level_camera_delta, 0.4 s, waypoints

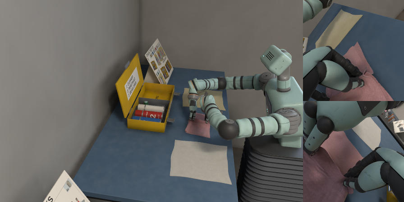R 267 914 1419, 0 100 0, -21 0 -98, 0, tips 12 33 105, 18 41 105, 2 39 104. L 349 914 1399, 0 100 0, -21 0 -98, 0, tips 12 -31 105, 18 -42 105, 5 -43 106. Base. Camera 946, 1 49 87, 100 -2 0

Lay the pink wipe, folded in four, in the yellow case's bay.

R500369500500500500500t504532483i497477487m502492495 L500370500500500500500t505466482i497520489m500512493 B500500500
